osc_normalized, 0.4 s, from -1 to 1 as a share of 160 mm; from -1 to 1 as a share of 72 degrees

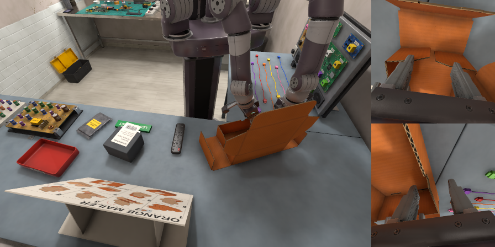R 371 76 68, -1 43 -90, -100 -4 -1, 55. L 449 162 86, 0 0 -100, 100 -1 0, 69. Base. Camera 837 -334 659, -65 14 -75, 23 97 -2

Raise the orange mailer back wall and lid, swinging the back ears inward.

[0.004, -0.012, 0.028, 0.000, 0.000, 0.000, -0.18, 0.000, 0.000, 0.000, 0.000, 0.000, 0.000, -0.48, 0.000, 0.000, 0.000]
